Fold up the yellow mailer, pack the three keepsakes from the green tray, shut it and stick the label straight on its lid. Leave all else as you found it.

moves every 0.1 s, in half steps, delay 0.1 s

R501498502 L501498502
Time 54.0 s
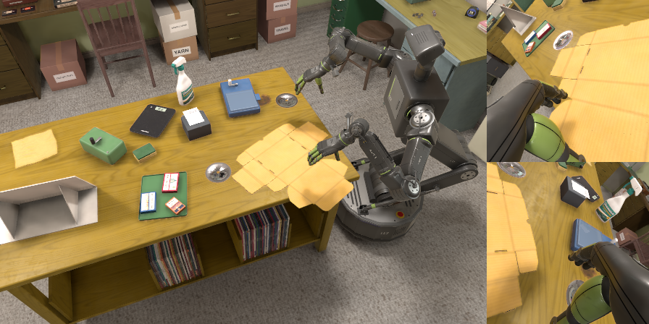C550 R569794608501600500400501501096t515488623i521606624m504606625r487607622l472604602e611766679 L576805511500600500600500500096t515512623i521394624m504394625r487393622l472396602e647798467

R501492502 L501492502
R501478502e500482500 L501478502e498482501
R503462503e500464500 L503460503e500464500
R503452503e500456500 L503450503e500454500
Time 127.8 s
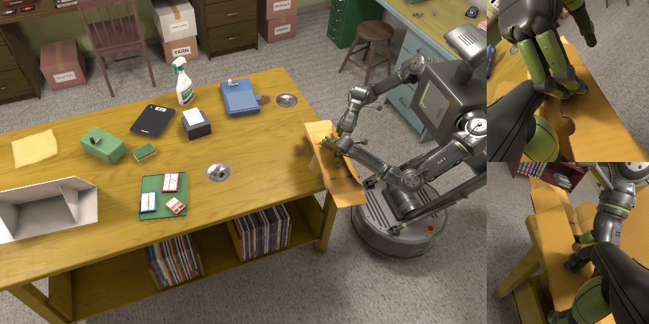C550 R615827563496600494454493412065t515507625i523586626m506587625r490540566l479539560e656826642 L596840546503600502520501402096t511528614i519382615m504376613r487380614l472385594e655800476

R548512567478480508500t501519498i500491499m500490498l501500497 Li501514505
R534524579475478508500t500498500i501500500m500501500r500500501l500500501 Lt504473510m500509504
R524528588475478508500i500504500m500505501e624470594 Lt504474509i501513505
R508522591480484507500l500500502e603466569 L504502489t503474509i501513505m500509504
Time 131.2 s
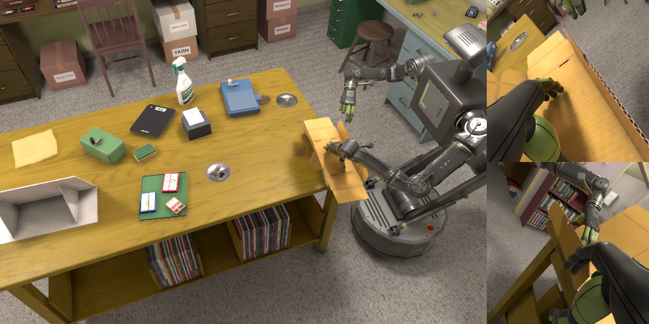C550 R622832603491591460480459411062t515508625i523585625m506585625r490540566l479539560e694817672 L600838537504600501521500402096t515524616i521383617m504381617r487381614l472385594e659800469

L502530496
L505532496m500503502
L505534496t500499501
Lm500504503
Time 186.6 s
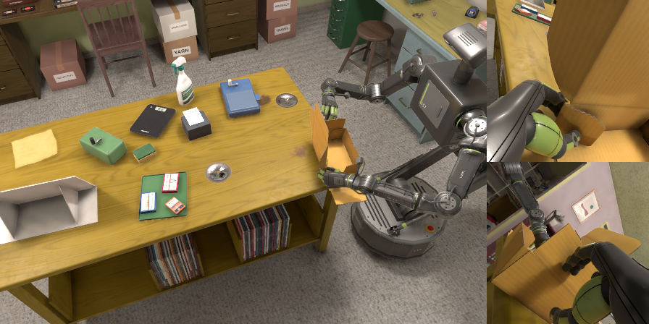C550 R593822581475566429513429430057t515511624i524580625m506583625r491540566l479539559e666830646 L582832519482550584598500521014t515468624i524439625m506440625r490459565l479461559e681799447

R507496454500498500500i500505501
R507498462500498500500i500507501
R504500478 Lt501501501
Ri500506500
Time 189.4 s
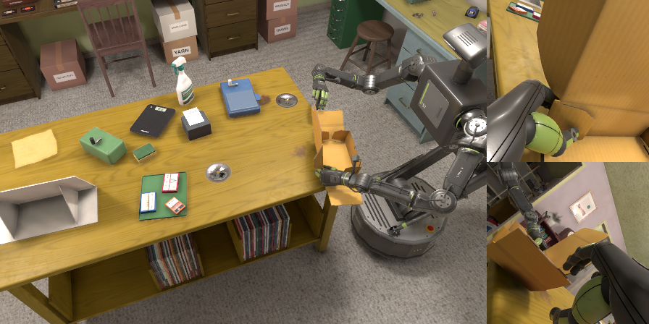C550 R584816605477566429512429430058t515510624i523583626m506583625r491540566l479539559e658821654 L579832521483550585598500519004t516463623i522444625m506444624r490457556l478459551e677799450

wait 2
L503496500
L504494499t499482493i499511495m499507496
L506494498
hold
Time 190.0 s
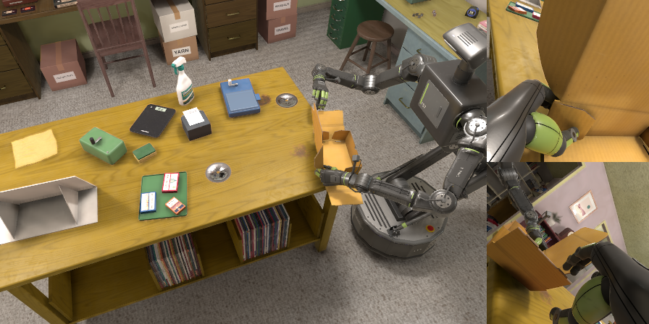C550 R584816605477566429512429430058t515510624i523583626m506583625r491540566l479539559e658821654 L579832521484550585598500519004t515463623i523444624m506445624r489457556l478459551e677799449

Lt500481492
Lt500479491i498511495m500508496
R500498500 Lt499481493i498510496m500507497
R496502520497502497500 L503500500500494500500
R487510546492504494500 L504498502500488500500t499482493e505500496
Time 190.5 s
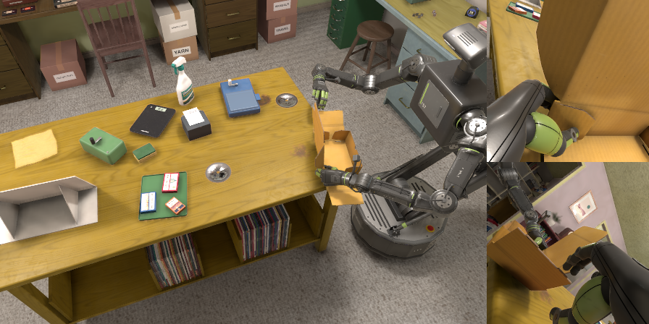C550 R584816605477566429512429430058t515510624i523583626m506583625r491540566l479539559e658821654 L580832521484550585598500519004t515463623i523444624m506445624r489457556l478459551e678799449

R485528553489506494500 L505498506500486500500
R489548542489506494500 L504496505501484502500e518536511
R496552522489504494500 L503496503501482502500
R500548506493504495500 L503496500500482503500
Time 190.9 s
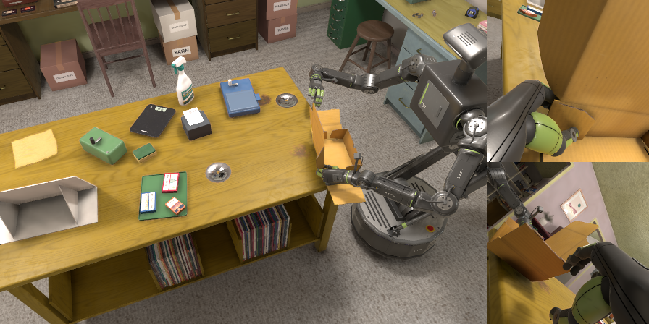C550 R580822615478562425506424435058t515510624i523583626m506583625r491540566l479539559e657820655 L580832522475550583596499529004t515463623i523444624m506444624r489457556l478459551e680803450

R502530496496502498500 L503498500500486500500t500481492i499511495
L502502499500488500500t499482493
L501504502
L503508500i498510496
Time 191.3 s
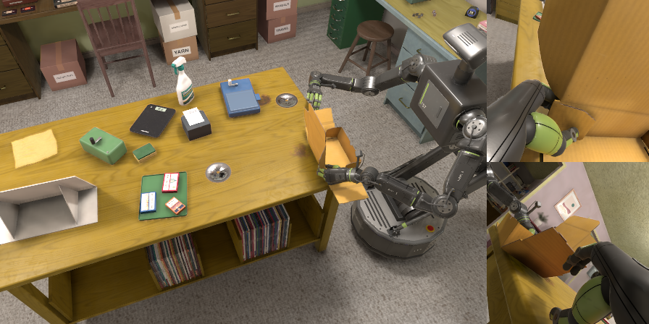C550 R580829615478559422503421439058t515510624i523583626m506583625r491540566l479539559e658822652 L579832522465550579591500541004t515463623i524444624m506444624r489457556l478459551e684812455

L502506499
L502506499t499481492
R502498499 Lt500479491i497511495m500509496
Lt500476489i497513494m500510495
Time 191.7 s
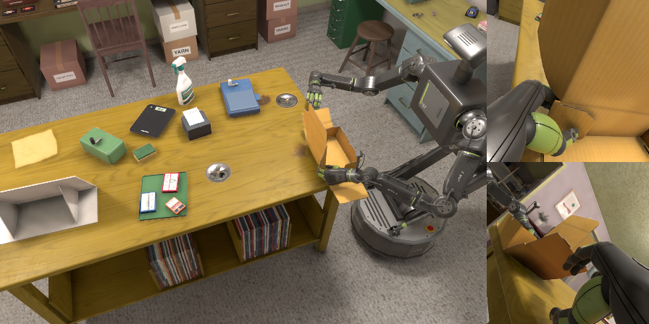C550 R580829615478559423503421439058t515510624i523583626m506583625r491540566l479539559e658822653 L579833522465550579591500541004t515463623i524444624m506444624r489457556l478459551e684812455

Lt501473487i497515493m499512494
hold
hold
R503498482499498498500
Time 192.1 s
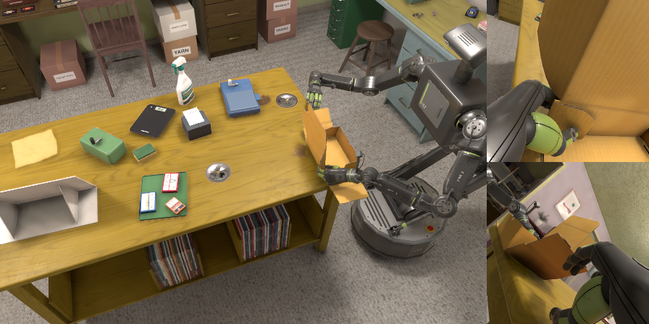C550 R580829615478559423503421439058t515510624i523583626m506583625r491540566l479539559e658822653 L579833522465550579591500541003t515462623i523444624m505444624r489457556l478459551e684812455

R504500456497492500500
R507494444497490503500
R506484447498492504500
R507470454503496503500
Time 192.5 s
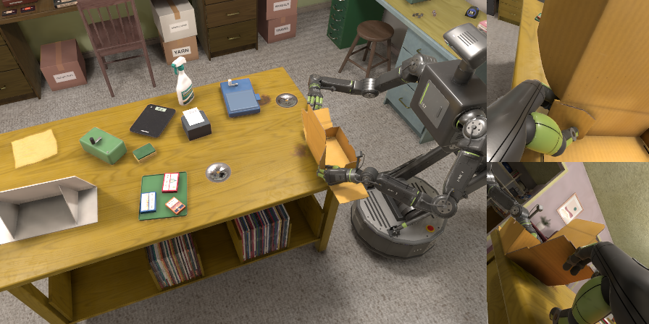C550 R581829608481558421506420440058t515510624i523583626m506583625r491540566l479539559e657824649 L579833522465550579591500541003t515462623i523444624m505444624r489457556l478459551e684812455

R508456461507500505500
R510454462508500506500e505498506
R511456458508500506500
R510462454507500505500
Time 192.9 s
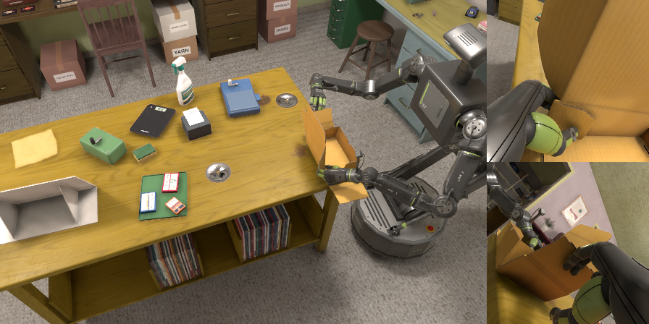C550 R583822598481561423510423437058t515510624i523583626m506583625r491540566l479539559e657824648 L579833522465550579591500541003t515462623i523444624m505444624r489457556l478459551e684812455

R510468451505500503500 Lt500474488i497516493
R512476447505498503500
R512484444504498505500
R512492444504496505500
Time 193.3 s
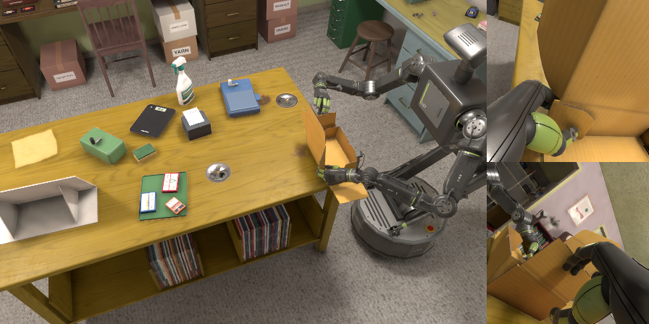C550 R585815588479564426513427433058t515510624i523582626m506583625r491540566l479539559e657825647 L579833522465550579591500541003t515462623i521444624m505444624r489457556l478459551e684812455

R512498444505496503500
R511510445505496503500
R508526451503496503500
R504530462504496502500i501502499
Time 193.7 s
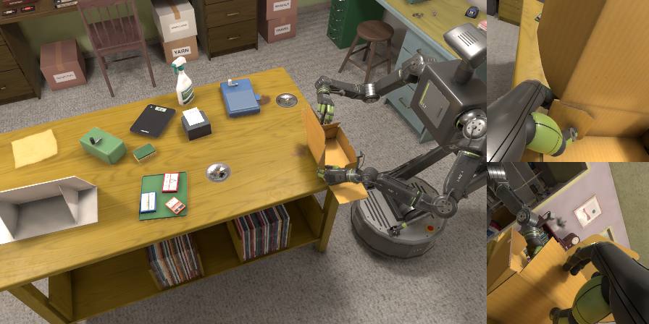C550 R587816576480566428516430431057t515510624i523581626m506583625r491540566l479539559e656826642 L579833522465550579591500541003t514462623i521444624m505444624r489457556l478459551e684812455

R502526475508496501500i501502499
R499516487507498502500 Lt499475488i499517492m500512493
R502506496504498502500i500502500
hold
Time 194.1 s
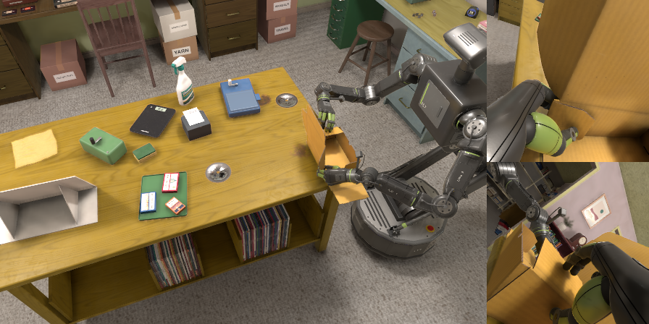C550 R588821570481569430519432429058t515510624i524583625m506583625r491540566l479539559e656827640 L579833521465550579591500541003t514462623i521444624m505444624r489457556l478459551e684812455

L504506502
R502500499i500500501
hold
Ri501499501
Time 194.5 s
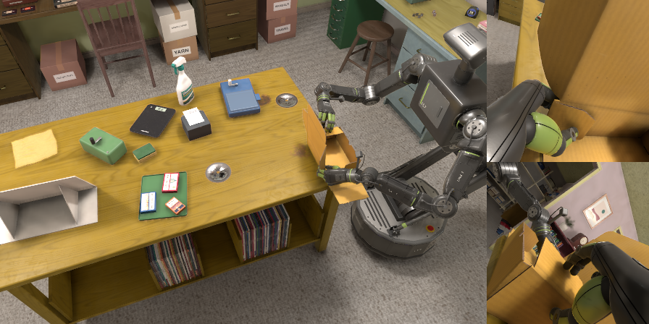C550 R588821571481569430520433428059t515510624i524584625m506583625r491540566l479539559e655827640 L579833521465550579591500541003t514462623i522444624m506444624r489457556l478459551e684812455

hold
Rt500504500i500497500m500496500
R503500497510502502500t500506500i500490500m500495500
R505502496521502506500m500495500
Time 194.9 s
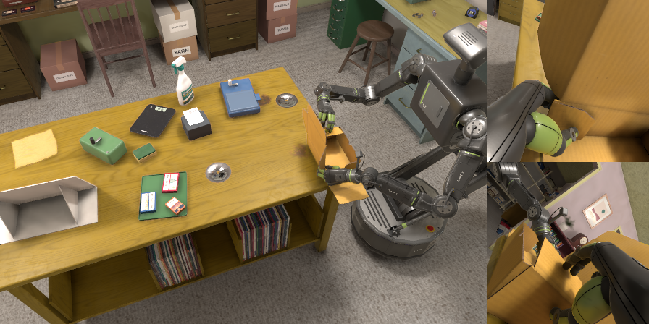C550 R588821570481569430520433428058t515511624i524584626m506583625r491540566l479539559e655827640 L579833521465550579591500541003t514462623i522444624m506444624r489457556l478459551e684812455

R505504496525500507500t500504500i500495500m500495500
R505506496527500506500t501499500i500494499m500495500
R503510495528500508500t501506500i499496499m500497499
R503512495531500508500r499501498l500501499
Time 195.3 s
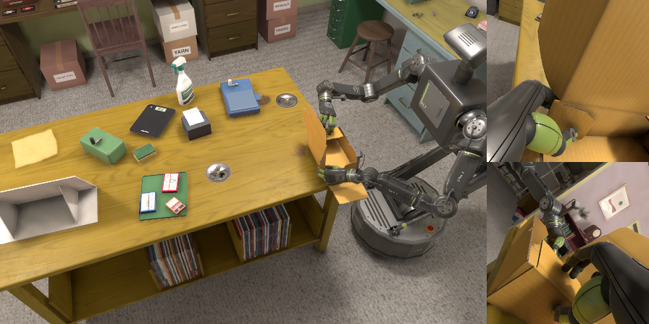C550 R588823570477579443522447418047t514516624i524579626m506576625r491540566l479539559e653824642 L579833522465550579591500541003t514462623i522444624m506444624r489457556l478459551e684812455

R502512496532500506500t501507500i500495500m500499500l500501498
R500514494531500505500m500499500r500501498
R502514493531498502500r500500498
R501514492531498499500l501500499
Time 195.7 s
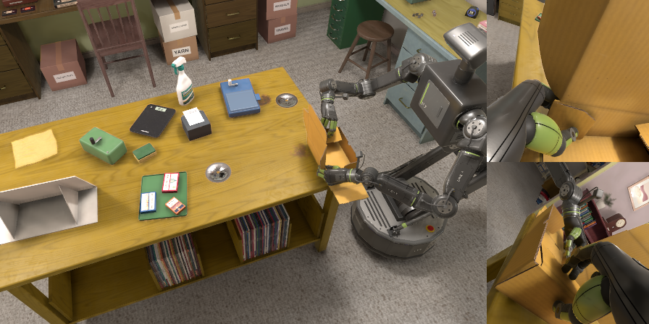C550 R588825570473588462524468408040t514521624i524577626m506574625r490541564l478540558e649820644 L579833522465550579591500541003t514462623i522444624m506444624r489457556l478459551e684812455

R502514490533498498500t502505499i500495499m500497499
R503514492533498498500m500497500r500500499l501500499
R502514493527498498500m500497500r500501498l500500498
R502514493519498497500t502505500m500498500r500500497l500500498
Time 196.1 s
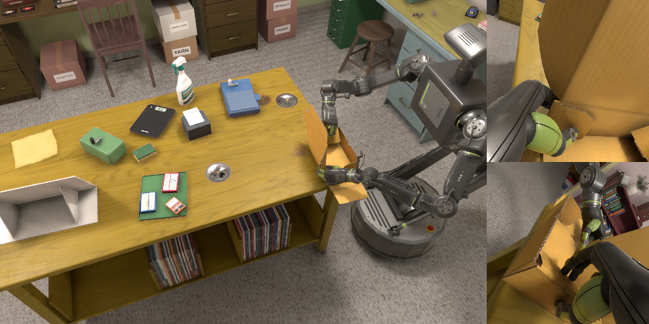C550 R588827570473595484526491404035t514522623i523573625m506571624r490540563l479540557e642815642 L579833522465550579591500541003t514462623i522444624m506444624r489457556l478459551e684812455

R503510495511498498500t502502500m500499500r500500497l500500498
Rt502501501i500501501m500501501r500501498l500501498
Rt502500501m500502501l500501499
Rt502499501r500500501l500500501
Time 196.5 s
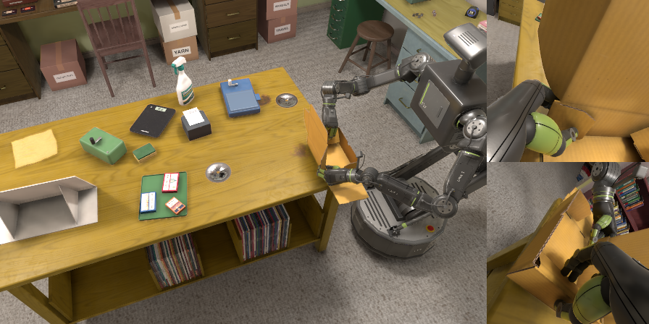C550 R588828570473596493526501403034t514522623i523571625m506570625r490541559l478540554e639813641 L579833521465550579591500541003t514462623i522444624m506444624r489457556l478459551e684812455

Rr500500502
R502506499m500501500r500499503l501499502
Rt501500500l501500502
Ri501503500r500500502
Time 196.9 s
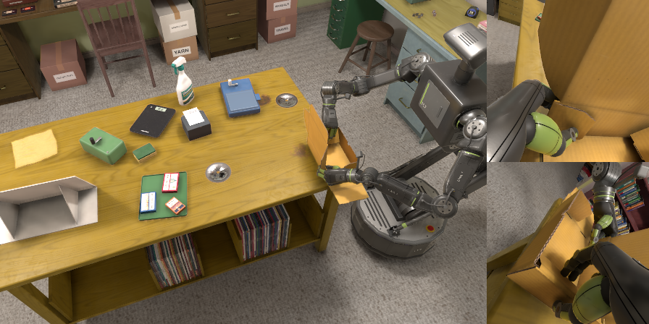C550 R588829569473596493526500404036t515520624i523570625m506572625r490541561l478540555e639813640 L579833521465550579591500541003t514463623i522445624m506444624r489457556l478459551e684812455

Rm500501500r500500502l500500502
Rt501503500m500499500
R501502502496500498500t501508499i500501501m500497499
R501502504495500497500t501509499i500499501m500496499
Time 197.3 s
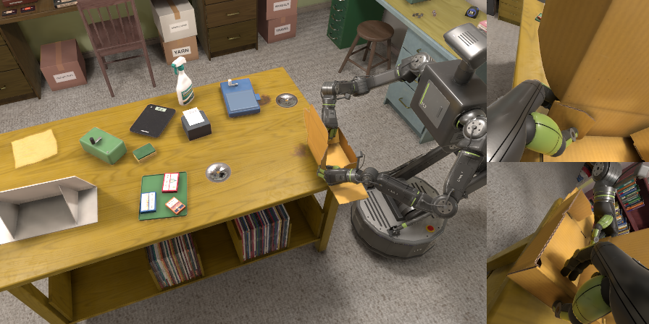C550 R588829569474596493526500404037t515520624i523571624m506573625r490541564l479540557e639813640 L579833521465550579591500541003t514463623i522445624m506444624r489457556l478459551e684812455

R500502506492500497500t500509498m500496499r500500499l500500499
R501502504492500497500t501509498i500496499m500496499
R501502504492500497500t501509498i500494499r500500498
R500500506492498497500t501508499m500496499l501500499
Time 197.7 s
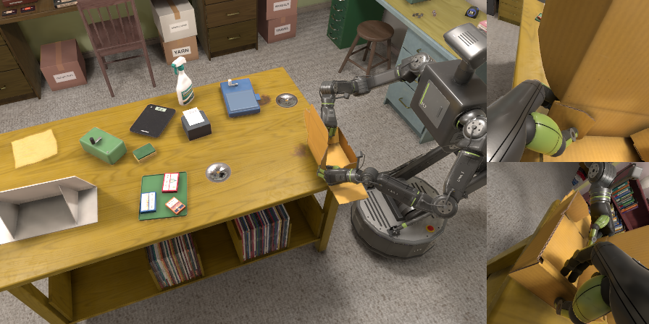C550 R588829570475596489526495404030t514526623i524571625m506569624r490541563l478540557e641814642 L579833522465550579591500541003t514463623i522445624m506444624r489457556l478459551e684812455

R500500506492498497500t501509498i499494499m500495499
R500500506492500497500t501509499i499492499m500494499l500500499
R500500506492500497500t502510498i499491498m499493498r500501499l500501499
R500500506492500497500t502510498i499490498m499492498r500501498l500501498
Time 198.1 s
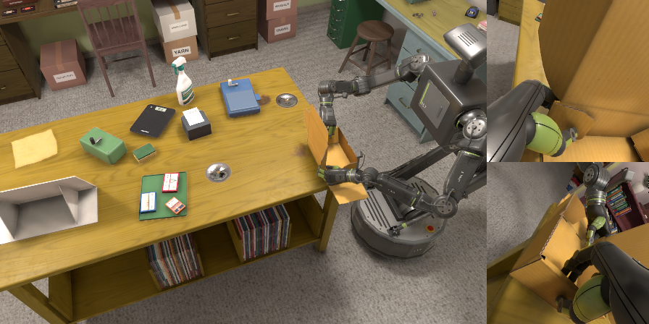C550 R588829571478596482526488404024t514529623i524570626m507567625r490541562l479540556e642815643 L579833522465550579591500541003t514463623i522445624m506444624r489457556l478459551e684812455

R500500506492500497500t502512497i499490497m499491497
R500500506492500497500t502513497i499490498r499501498l500500498
R500498506492500497500t503513497i499490498m500491497r499501498
R500498506492500497500t503513497i499490498m500491497
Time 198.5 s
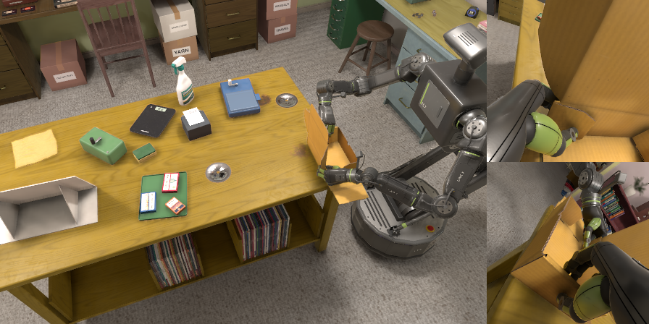C550 R587830572481595478526483405018t514533622i523566625m506565624r490542560l479541554e643816643 L579833522465550579591500541003t514463623i522445624m506444624r489457556l478459551e684812455

Rt503513496i499489497m500489496r500500498l500501499
Rt503514496i499489497m499488495l500501499
Rt504515495i498488496m499487494l500501499
Rt504517494i498487496m499487494r500501499l500500499
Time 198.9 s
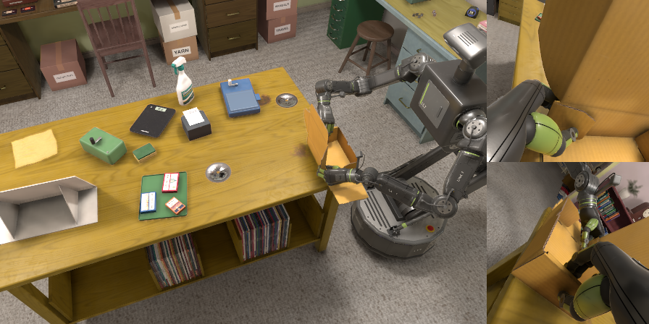C550 R587830573482595474525479406014t514535622i524564625m506563625r490542558l478541553e644816643 L579833522465550579591500541003t514463623i522445624m506444624r489457556l478459551e684812455

Rr500501499
Rt504519493m500488494
Rt504517494i499492497m500490495r500500499
R500496500497500500500t504520493i499491497m500489495l501501499
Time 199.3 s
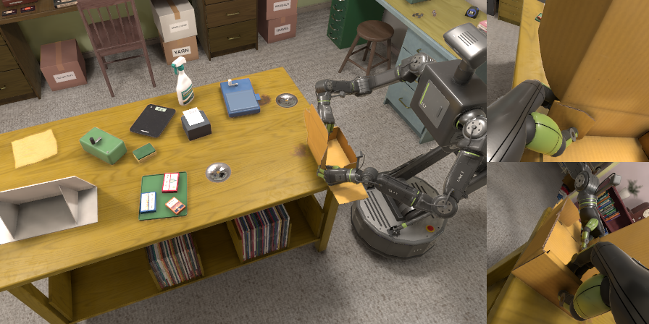C550 R587830573482595475525479405008t514537622i523559624m506559623r490543557l478541552e644816643 L579833522465550579591500541003t514463623i522445624m506444624r489457556l478459551e684812455

R500496503487500498500t504521491i498490496m499488494
R501496504476500494500t504520492
R501498504472500492500t504521491i498489496m499486494
R500498506472500492500t505522490i498488495m499485492
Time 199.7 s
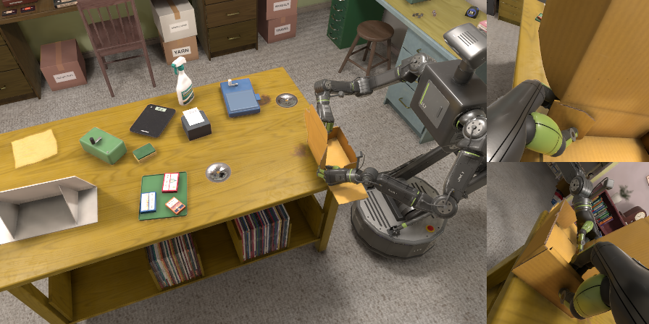C550 R587829573484593466525471408004t514539622i523558624m506559624r490543556l478542551e645818644 L579833521465550579591500541003t514463623i522445624m506444624r489457556l478459551e684812455

R500496503482500495500t505524489i498486494m499483491
Rm499482490
R502496499498500501500t506523490
hold
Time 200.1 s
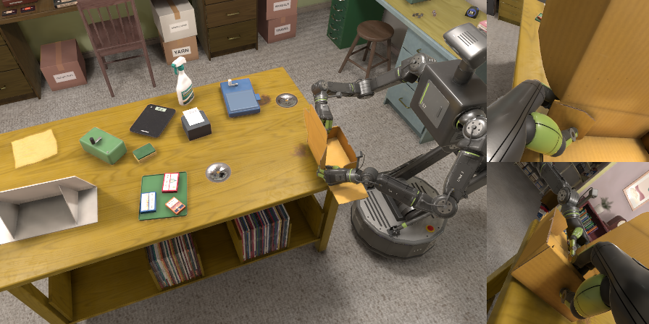C550 R587829574488588455523458412004t513540621i522558624m504559625r490543556l478542551e648820643 L579833521465550579591500541003t514463623i522444624m506444624r489457556l478459551e684812455

hold
R502500496514500504500t505519492i499488495m501485492 L504504499t499487495i499509496m500506497
R503502495528500508500t505515494i499490496m501487493 L507500496500502500500t501500500i500501500m500501500
R503502492533500508500t505513496i499491497 L509498492500504500500t500502500i500498500m500498500
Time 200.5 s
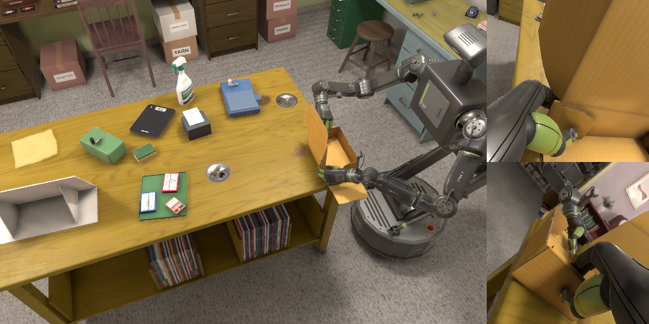C550 R587829574487590458524462411004t513540622i523558624m504559625r490543556l478542551e647819643 L579833521465550579591500541004t514463623i522444624m506444624r489457556l478459551e684812455

R503504492533500508500t504511496i499492497 L508494491500506500500t500503500i500495500m500496500
R503506495533500508500t503509497i499494498m500489495 L506492492t500510500i500488500m500489500r500501502l500500502
R503510497533500508500t503511496 L506490492500504500500t500525500i500476501m500479501r501503503l500501504
R504514499524502506500t503510497m500491496 L508494491500506500500t501531499i501476501m500478501r500502506l500501503
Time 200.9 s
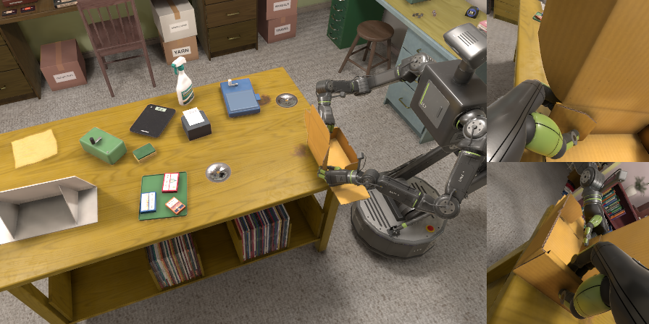C550 R587830573479597485527490404005t514538622i523557624m505557623r490543556l478542551e641813643 L581832520467550580593500538020t514471624i523436624m506436624r490458557l478459552e685808451

R503518500513502502500i500495498 L509496489500508500500t501520500m500483501r500501504l501503504
R503522503507500499500 L509498489500508500500t500506500l501501503
R503528503 L508498488500510500500t500498501m500496500r500500502l501501504
R503532503t503512496i499495499m500496499 L507500486499510498500r500500502l501500502
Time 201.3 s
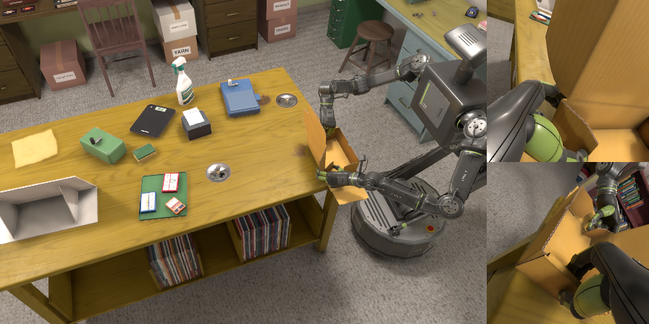C550 R587830572476597493526499403005t514537623i523557624m505557623r490543556l478542551e640813642 L583831518471550582594500533064t515495624i524415625m506416625r490460562l478461557e685804448

R501536504 L504500483499510498500r500500502l500500502
R501540504 L504500483500512500500t500499500r500500502l500500501
R501544504 L499500477500510500500r500500502
R501546504 L492502470499506498500r500500502e494470490
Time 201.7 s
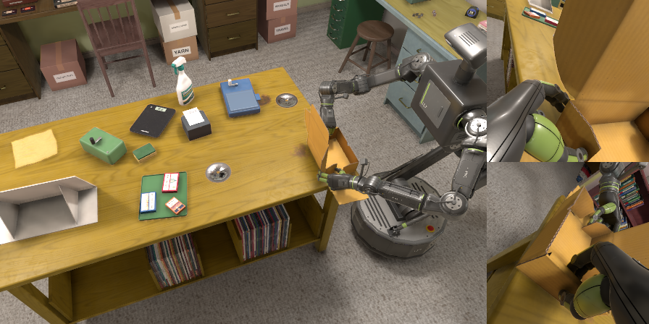C550 R587831572475597493526499403005t513537622i523557624m505557623r490543556l478542551e640813642 L585831515479550584597500525063t515493624i524415625m506414625r490460564l478461559e682793443

R501546504 L492502470499506498500e507502496
L503496458500506500500e526512490
L510490444
L511492440
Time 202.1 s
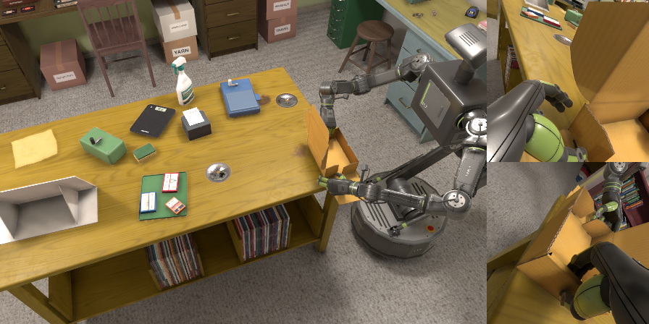C550 R587831572475596492526499403004t513538622i523557624m505557623r490543556l478542551e640813642 L585831507483550585598500520062t515492624i524415625m506414625r490460566l478461559e684790441

L509494450
L503496470
hold
hold
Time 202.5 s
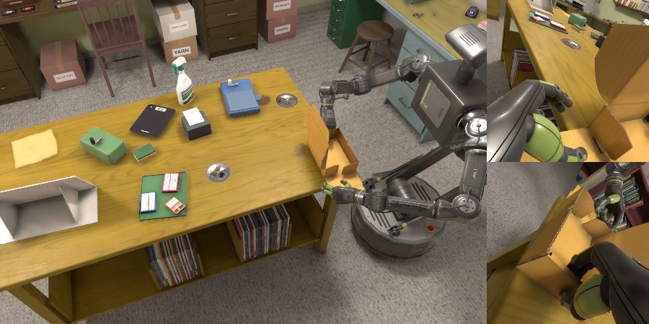C550 R587831572474596492526499403004t512537622i523556624m505557623r490543556l478542551e640813642 L588829496483550585598500520062t515492624i524415625m506414625r490460566l478461559e690792439

L496502501
R501544504
R501534504
R501526504
R501520504
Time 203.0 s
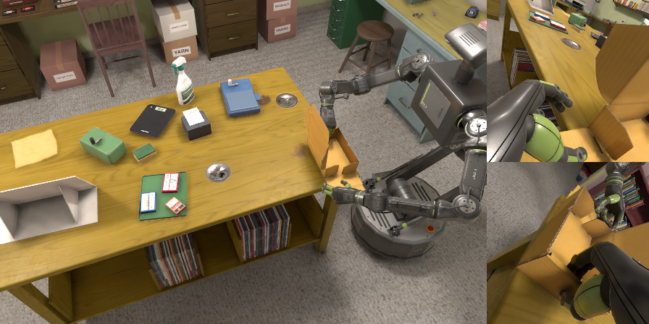C550 R587831572475597493526500403005t513537622i523557624m505557623r490543556l478542551e640813642 L588829496483550585598500520062t515492624i524415625m506414625r490460566l478461559e690792439

R501516504
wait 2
Rt502509498i499496499m500496499
Rt501503500i500499500m500499500
Rt500499500i500501500m500501500
